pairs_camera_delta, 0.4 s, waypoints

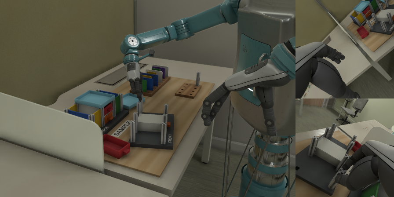R -30 -8 1084, 23 93 29, -13 32 -94, 1, tips 16 35 124, 16 58 125, 7 45 63. L 179 49 534, -1 92 40, 91 17 -37, 96, tips 15 12 123, 21 -106 124, 4 -106 125. Base. Camera 1278, 2 -92 -40

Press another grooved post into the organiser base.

R: position x=+0 y=+9 z=+4 grip=-1 thumb thumb_x=+5 thumb_y=+32 thumb_z=-16 index index_x=+7 index_y=-31 index_z=-17 middle middle_x=+0 middle_y=+0 middle_z=+0 | base forward=+0 left=+0 turn_left=+0.0
